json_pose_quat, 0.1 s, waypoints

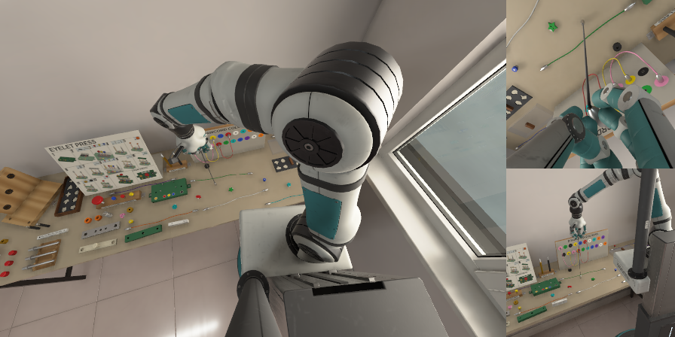R 416 361 360, 21 -4 -98, 97 9 21, 24, tips 0 28 100, 15 -5 147, 10 12 146, -11 12 146, -16 -5 147. Base. Camera 6 184 917, 48 -4 -88, -8 -100 0
{"arm": {"position": [0.416, 0.361, 0.360], "rotation": [0.090, 0.671, 0.734, 0.058], "gripper": 0.024, "thumb": [0.000, 0.028, 0.100], "index": [0.015, -0.005, 0.147], "middle": [0.010, 0.012, 0.146], "ring": [-0.011, 0.012, 0.146], "little": [-0.016, -0.005, 0.147]}, "base": [0.000, 0.000, 0.000]}

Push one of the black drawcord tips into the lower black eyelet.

{"arm": {"position": [0.417, 0.379, 0.358], "rotation": [0.086, 0.662, 0.743, 0.050], "gripper": 0.009, "thumb": [0.000, 0.028, 0.101], "index": [0.015, -0.005, 0.146], "middle": [-0.002, 0.011, 0.141], "ring": [0.002, 0.011, 0.141], "little": [-0.015, -0.004, 0.147]}}
